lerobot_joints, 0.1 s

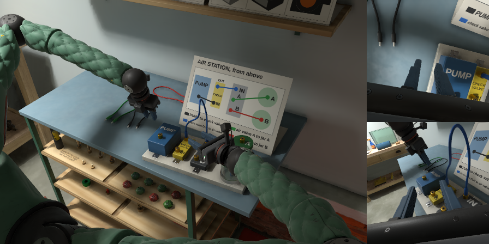R joints -52 117 39 128 29 22 -122, 634 -155 186, 22 95 -20, 97 -23 0, 46. L joints 116 42 -116 123 -97 74 94, 693 134 120, 31 8 -95, 24 -97 0, 26. Torso joints 531. Base. Camera -59 -732 941, 59 54 -60, 65 -76 -5
{"right_j1.pos": -51.7, "right_j2.pos": 116.6, "right_j3.pos": 38.7, "right_j4.pos": 128.0, "right_j5.pos": 29.1, "right_j6.pos": 22.3, "right_j7.pos": -122.2, "right_grip.pos": 41, "left_j1.pos": 116.2, "left_j2.pos": 41.6, "left_j3.pos": -115.6, "left_j4.pos": 122.8, "left_j5.pos": -97.2, "left_j6.pos": 73.9, "left_j7.pos": 94.2, "left_grip.pos": 24, "t1.pos": 530.6, "forward.pos": 0.0, "left.pos": 0.0, "turn_left.pos": 0.0}

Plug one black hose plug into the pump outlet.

{"right_j1.pos": -56.5, "right_j2.pos": 120.8, "right_j3.pos": 41.8, "right_j4.pos": 127.1, "right_j5.pos": 38.3, "right_j6.pos": 26.4, "right_j7.pos": -132.2, "right_grip.pos": 41, "left_j1.pos": 114.4, "left_j2.pos": 46.3, "left_j3.pos": -114.8, "left_j4.pos": 115.2, "left_j5.pos": -80.9, "left_j6.pos": 76.6, "left_j7.pos": 82.3, "left_grip.pos": 24, "t1.pos": 530.6, "forward.pos": 0.0, "left.pos": 0.0, "turn_left.pos": -0.1}
